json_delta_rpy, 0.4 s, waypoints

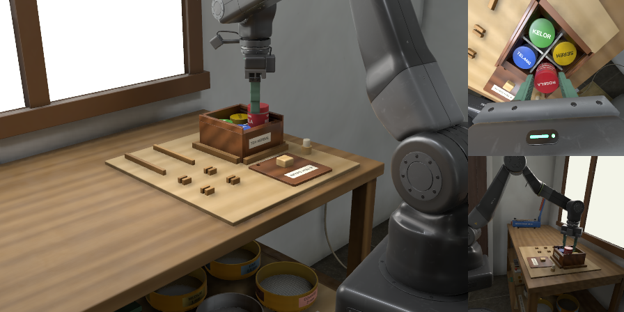R 561 -225 116, 0 0 -100, 57 -82 0, 48. Base. Camera -143 815 474, 55 -75 -36, -81 -59 -1

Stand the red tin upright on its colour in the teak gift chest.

{"arm": {"position": {"x": -0.5, "y": 0.4, "z": -27.5}, "grip": 0.40}, "base": {"forward": -0.1, "left": 0.2, "turn_left": 0.0}}
